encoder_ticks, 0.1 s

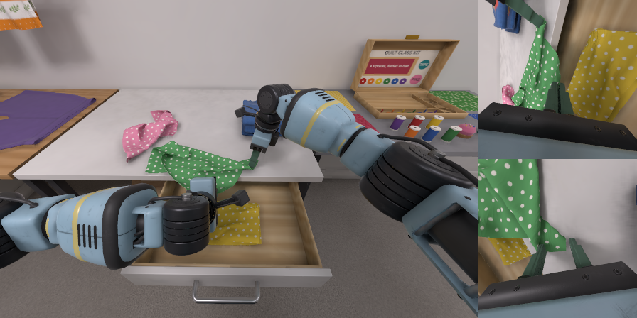R joints 116 6 -75 44 83 -86 -38, 680 -49 802, 2 21 -98, 97 -24 -3, 46. L joints 104 29 -87 124 21 -92 1, 536 69 802, 77 -6 -64, -64 -3 -77, 2. Torso joints 293. Base. Head 0 42. Camera 232 0 1200, 74 0 -67, 0 -100 0
3372,2111,1198,2553,2993,1065,1612,46,3233,2382,1055,3462,2289,999,2063,2,293,0,0,2048,2048,2526

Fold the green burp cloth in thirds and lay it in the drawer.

3370,2123,1200,2578,2992,1063,1624,46,3233,2382,1056,3462,2290,999,2062,0,293,0,0,2048,2048,2525
